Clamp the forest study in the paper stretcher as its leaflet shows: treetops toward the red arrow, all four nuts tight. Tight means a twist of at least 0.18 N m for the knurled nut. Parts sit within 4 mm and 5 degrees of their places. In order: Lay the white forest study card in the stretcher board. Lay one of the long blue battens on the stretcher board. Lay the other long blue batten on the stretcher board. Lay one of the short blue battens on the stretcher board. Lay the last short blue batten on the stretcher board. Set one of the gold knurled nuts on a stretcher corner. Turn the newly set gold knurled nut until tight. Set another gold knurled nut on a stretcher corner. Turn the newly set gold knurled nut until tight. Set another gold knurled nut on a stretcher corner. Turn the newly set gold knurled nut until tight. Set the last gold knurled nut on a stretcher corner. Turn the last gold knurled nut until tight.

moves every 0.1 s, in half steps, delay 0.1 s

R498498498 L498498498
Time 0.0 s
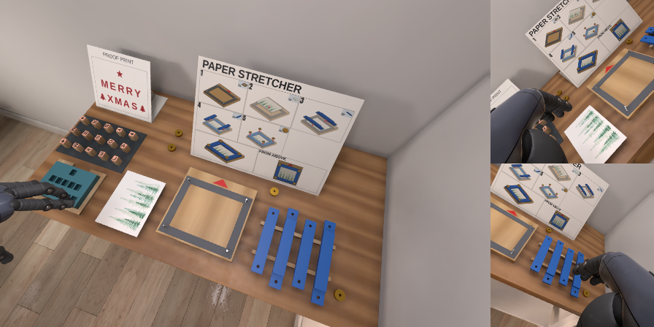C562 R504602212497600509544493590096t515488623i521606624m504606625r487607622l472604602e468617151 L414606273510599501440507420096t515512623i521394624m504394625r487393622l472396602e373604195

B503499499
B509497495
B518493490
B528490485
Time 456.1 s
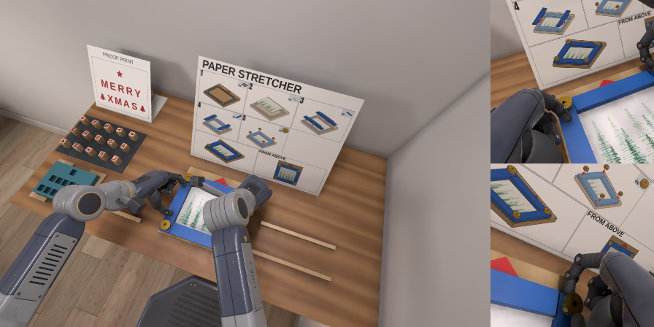C562 R508659305500600500557500582005t507533607i527561609m507545570r490541562l478541556e509616206 L458656304540590486468499405047t516496624i515410624m507457574r490460566l479461559e404614214

Rt508503497i494495497 Lt496498500
Rt508503497
Rt507503497i495494497 Lt496498500
Li499502500
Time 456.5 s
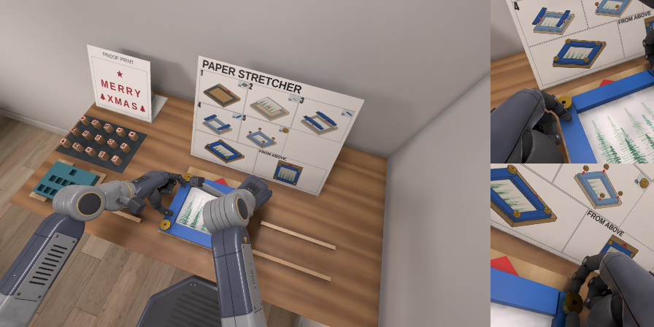C562 R507659305500600500557500582009t514531607i521565609m507545570r490541562l478541556e509616206 L458656304540590486468499405047t516495624i515410624m507457574r490460566l479461559e404614214

Rt502498499i498500499 Lt496497500
Rt501496499i500503499
Rt500496500i501504500
Rt496498500i504502500 Li500503500
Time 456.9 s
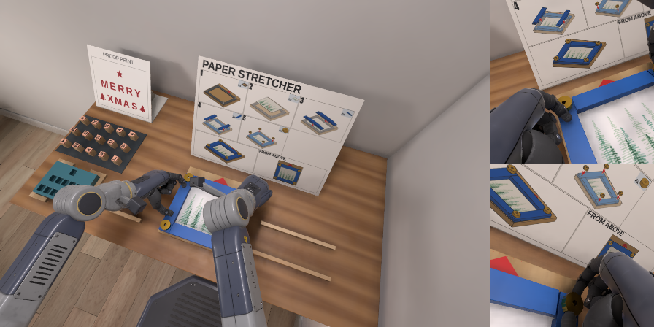C562 R508659305500600500557500582012t518528606i517566608m507545570r490541562l478541556e509616206 L458656304540590485468499405047t516495624i515410624m507457574r490460566l479461559e404614214

Rt491500500i509499500 Lt497496500
Rt487502500i511496500
Rt489503500i510495500
Rt495505500i504495500
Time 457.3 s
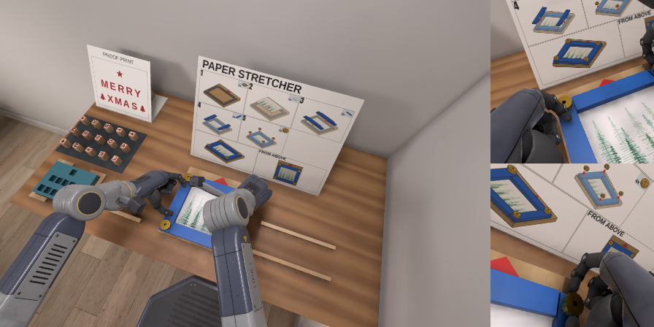C562 R508659305500600500557500582014t509527606i526567608m507545570r490541562l478541556e509616206 L458656304540590485468499405047t516495623i515410624m507457574r490460566l479461559e404614214

Rt501507499i498493499 Lt496495500
Rt505509499i495492498 Li499504500
Rt506506499
Ri496495498 Li499504501
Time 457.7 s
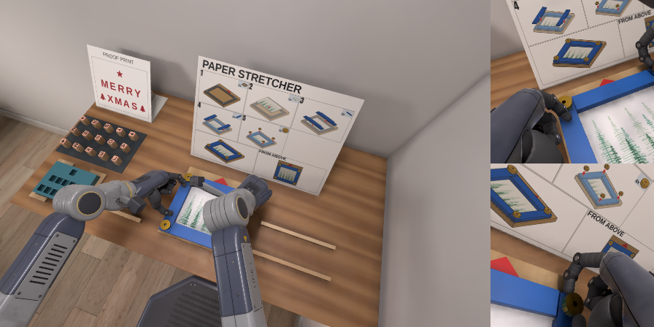C562 R507659305500600500557500582005t505533606i529561608m507545570r490541562l478541556e509616206 L458656304540590485468499405047t516495623i515410624m507457574r490460566l479461559e404614214

Rt506504498 Lt497494500
Rt506504498i495496497
Rt507503498i495496497 Li499505501
Rt508503498i494496497 Lt497493500
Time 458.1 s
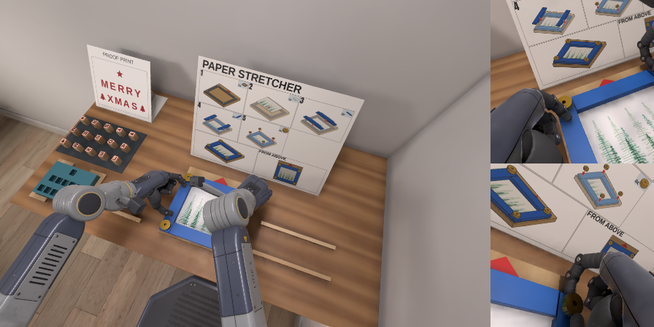C562 R508659305500600500557500582006t508533607i527562609m507545570r490541562l478541556e509616206 L458656304540590486468499405047t516495623i515410624m507457574r490460566l479461559e404614214

Rt508503497i494495497
Rt508503497 L501522492
Rt507504497i497493497
Rt503498499i498499499 Lt497493501i499506500
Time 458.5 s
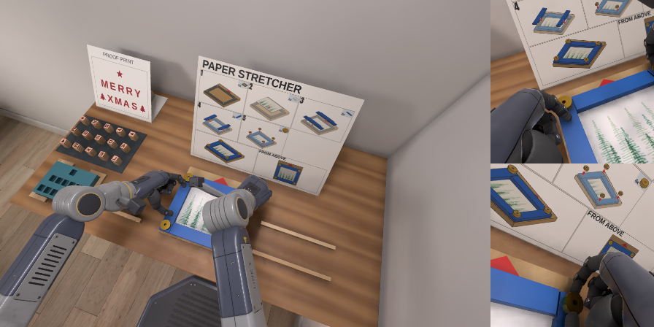C562 R507659305500600500557500582010t515531607i520566609m507545570r490541562l478541556e509616206 L458656304540590486468500405047t516495623i515410624m507457574r490460566l479461559e404614213

Rt502497499i499501499 Lt497492501
Rt501496499i500503499
Rt498498500i502502500 Li499506500
Rt493500500i507501500
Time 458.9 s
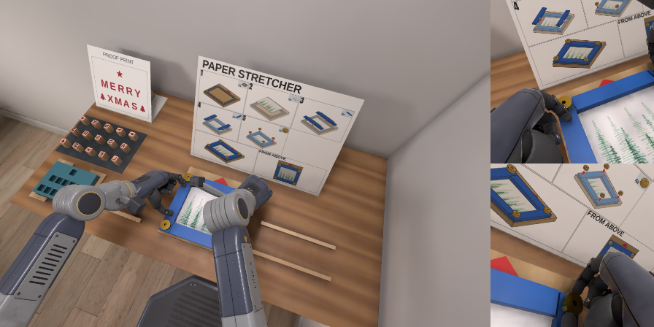C562 R508659305500600500557500582014t518527606i518567608m507545570r490541562l478541556e509616206 L458656304540590485468499405047t516495624i515410624m507457574r490460566l479461559e404614214

Rt488502500i511498500 Lt497492500
Rt488503500i512496500 Li499507500
Rt492504500i506495500
Rt499506500i500493499
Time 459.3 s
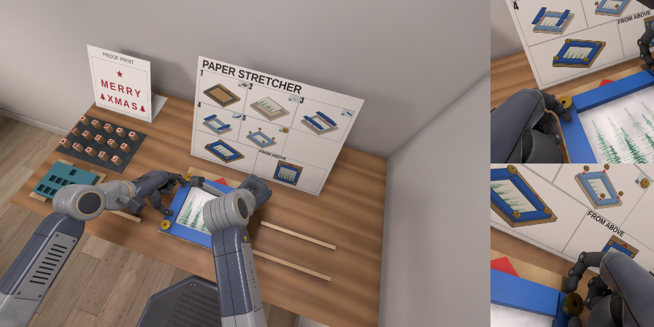C562 R508659305500600500557500582013t507528606i529566608m507545570r490541562l478541556e509616206 L458656304540590485467499405047t516495624i515410624m507457574r490460566l479461559e404614214

Rt504508499i496492498
Rt505508499i495492498 Lt497492499
Rt505505499
Rt506503498i496496498
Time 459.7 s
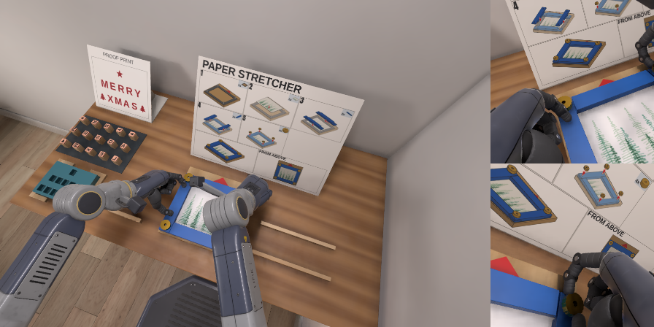C562 R508659305500600500557500582004t505534607i529560608m507545570r490541562l478541556e509616206 L458656304540590485467499405047t516495624i515410624m507457574r490460566l479461559e404614214

Rt507503498i496496498 Lt497492500
Rt508503498i495496497 Lt497492500i499508501
Rt508503498i495496497
Rt508503497i494495497 Lt497491500
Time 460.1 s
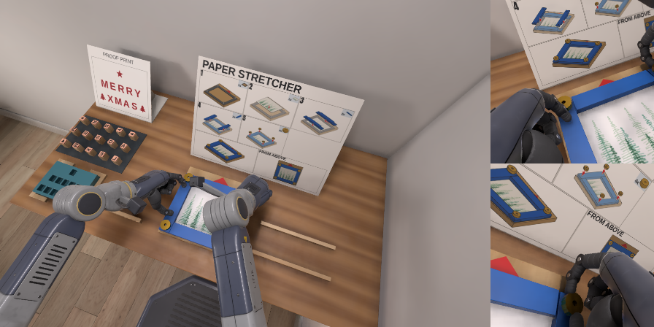C562 R508659305500600500557500582006t509533607i526563609m507545570r490541562l478541556e509616206 L458656304540590486468499405046t516494623i515410624m507457574r490460566l479461559e404614214

Rt507503497i494494497 Li500508500
Rt506504497 Lt498491500
Rt505504497i498493497
Rt502498499i499501499
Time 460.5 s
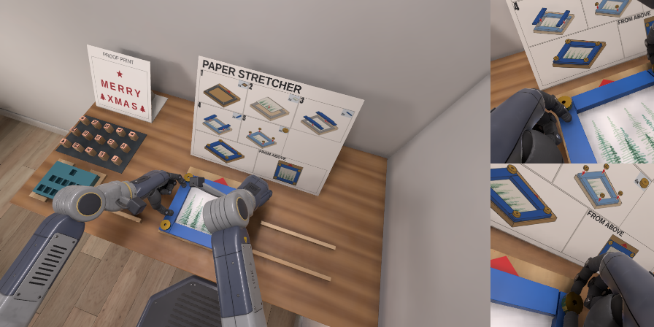C562 R508659305500600500557500582010t516531607i519565609m507545570r490541562l478541556e509616206 L458656304540590486468499405045t516494623i515411624m507457574r490460566l479461559e404614214

Rt501496499i499504499
Ri501504500
Rt495498500i505502500 Lt497490500
Rt490501500i510499500
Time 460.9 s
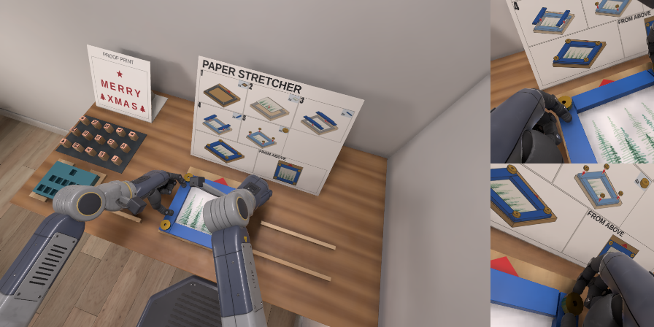C562 R508659305500600500557500582015t518527606i518568608m507545570r490541562l478541556e509616206 L458656304540590486468499405045t516494623i515411624m507457574r490460566l479461559e404614214

Rt487503500i512496500
Rt490504500i508495500
Rt496505500i503494500
Rt502507499i497492498
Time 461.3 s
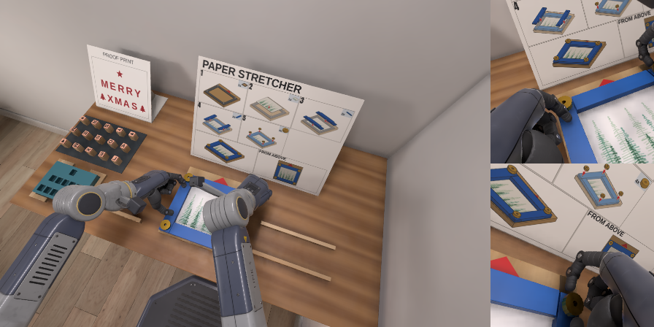C562 R508659305500600500557500582012t505529606i530565608m507545570r490541562l478541556e509616206 L458656304540590486468499405045t516493623i515411624m507457574r490460566l479461559e404614214

Rt505508499i495492498 Lt497491500
Rt506505499
hold
Rt506504498i496495497
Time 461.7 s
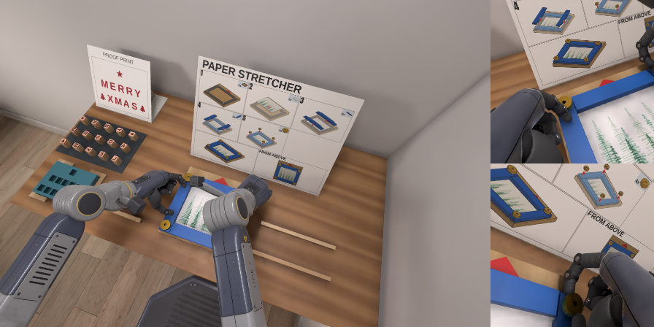C562 R508659305500600500557500582005t506533607i528561609m507545570r490541562l478541556e509616206 L458656304540590486468499405045t516493623i515411624m507457574r490460566l479461559e404614214

Rt506503498i495496497 Li499508501
Rt508503498i495496497
Rt508503498i494495498
Rt509503497i495495497
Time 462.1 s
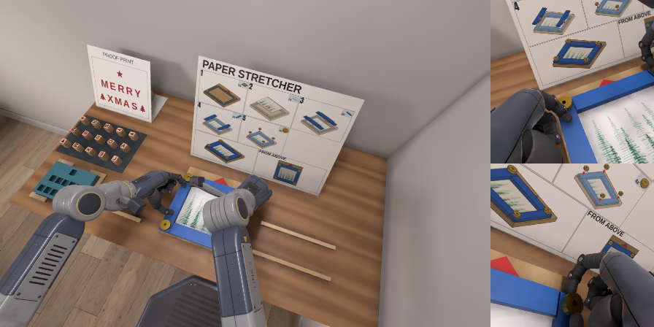C562 R507659305500600500557500582007t509532607i525563609m507545570r490541562l478541556e509616206 L458656304540590486468500405044t516492624i515411624m507457574r490460566l479461559e404614214

Rt508503497i495494497
Li499507500
Rt503503497
Rt501500498i499498498
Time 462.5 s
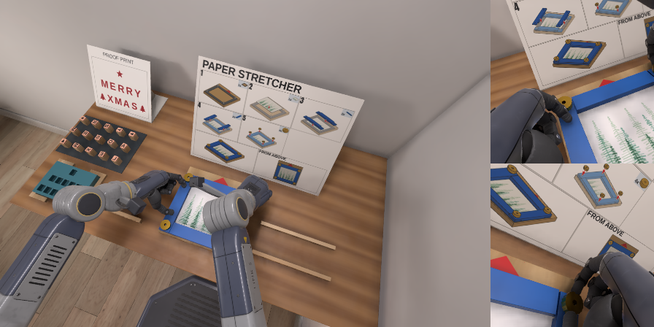C562 R508659305500600500557500582010t517530607i518566609m507545570r490541562l478541556e509616206 L458656304540590486468500405043t516492624i515411624m507457574r490460566l479461559e404614214

Rt501497499i500502499
Rt501496500i500504500 Lt497493500
hold
hold
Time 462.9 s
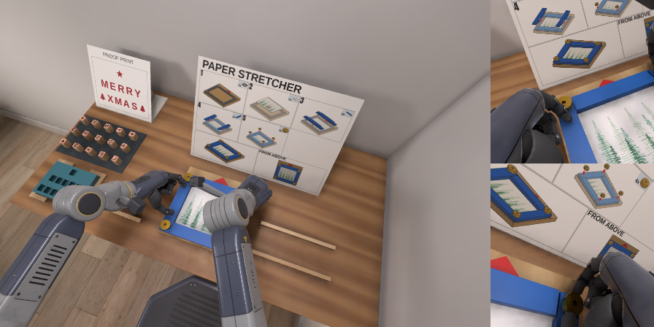C562 R508659305500600500557500582014t518527606i518568608m507545570r490541562l478541556e509616206 L458656304540590486468500405043t516492624i515411624m507457574r490460566l479461559e404614214

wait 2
Rm500500501
Rt499499500i499500499m500499504r500500502l500500502
hold
Rt499505500i500495499m500499503r500499504l501498504
Rt500505500
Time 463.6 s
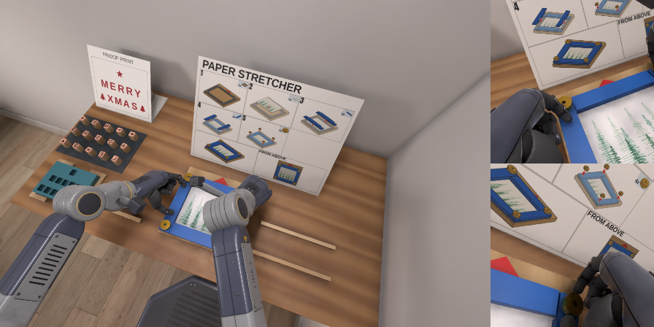C562 R508659305500600500557500582017t517525606i517569608m507544573r490541563l478541557e509616206 L458656304540590486468500405043t516492624i515411624m507457574r490460566l479461559e404614214

Ri500495500 Lt497494500
Rt500498500i500499500 Li500506500
Rt500500499i500498499m500500499r500500499l500500499
Rt500503498i501496498m500500497r500500497l500500497
Rl501500497
Rt501504499i501495499m500500497r500500497 Li499506500
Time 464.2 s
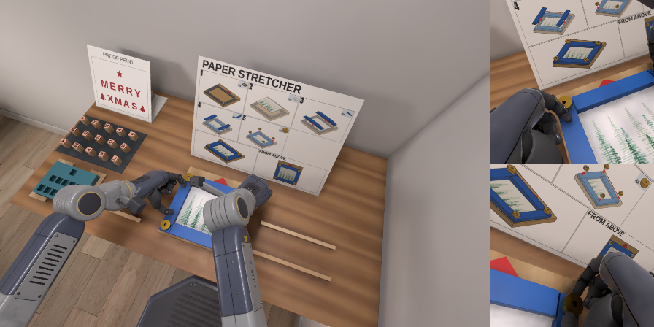C562 R508659305500600500557500582011t517528606i518565607m507544572r490540564l479539558e509616206 L458656304540590486468499405044t516492624i515411624m507457574r490460566l479461559e404614214

Rm500500497r500500497l501501497
Rt500504499m500500497
Ri501495498m500500497r500500497
Rm500500497r500500497l500500498
hold
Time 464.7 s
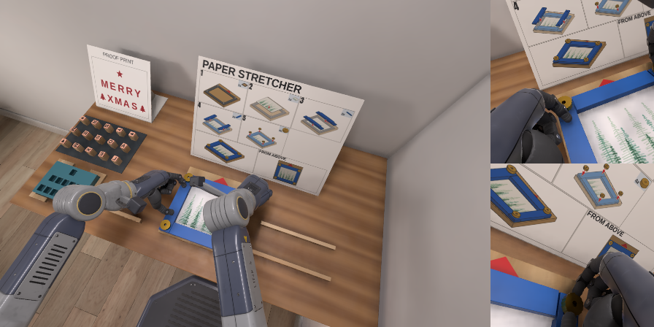C562 R508659305500600500557500582011t518529606i518565608m507544568r490540561l480540555e509616206 L458656304540590485468499405044t516492624i515411624m507457574r490460566l479461559e404614214

Rm500500497r500501497l500500498 Lt496495499
hold
hold
Rm500501498r499501499l500501499 Li499505501
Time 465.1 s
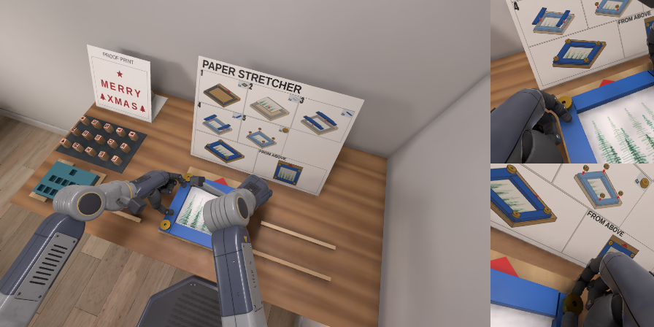C562 R508659305500600500557500582011t517529606i518565608m507544564r491541557l479540552e509616206 L458656304540590486468500405044t516493623i515411624m507457574r490460566l479461559e404614214

Lt497494500
hold
Rr500501499l500501499
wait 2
Rt500503499i500498499m500500501r500499501l500499501
Rt500498500i500504500m500500502r500499503l500499502
Rt499497500i502505500m500500503l501499503
